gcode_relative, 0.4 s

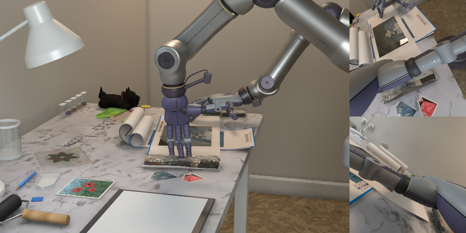R 640 167 725, 32 29 -90, 69 58 43, 99, tips 134 1 35, 29 117 137, 5 117 137, -21 151 116. L 377 545 792, -45 29 -85, -63 58 53, 82, tips 134 0 35, 28 -115 137, 6 -82 138, -18 -116 134. Camera -645 1591 1284, 69 -68 -26, -70 -71 0

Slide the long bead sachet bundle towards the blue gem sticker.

T1 G91 G1 X0.0 Y0.0 Z0.0 A0.0 B0.0 C0.0 S97.6
T1 M100 (middle) 0.0 3.0 0.7
T2 G91 G1 X-3.1 Y3.5 Z0.0 A0.2 B0.2 C0.1 S81.6
